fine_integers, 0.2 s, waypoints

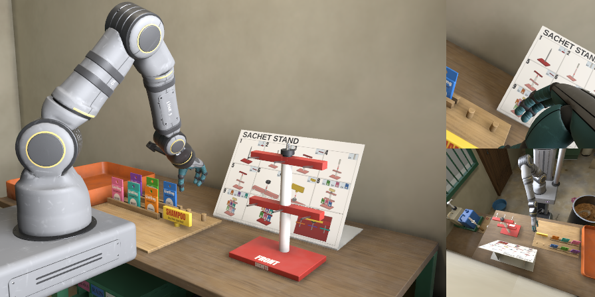R 512 73 146, 17 32 -93, 98 -9 15, 44, tips 12 11 104, 18 67 105, 4 67 105. Base. Camera -361 -738 481, 77 61 -19, 62 -78 1
51164,7275,14589,-21750,-20303,-5293,4371,1227,1092,10424,1771,6725,10530,365,6721,10525,0,0,0

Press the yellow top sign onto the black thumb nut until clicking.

50750,10092,10358,-20853,-20789,-5758,4381,1236,1100,10425,1814,6806,10530,364,6788,10521,-5,-7,-2
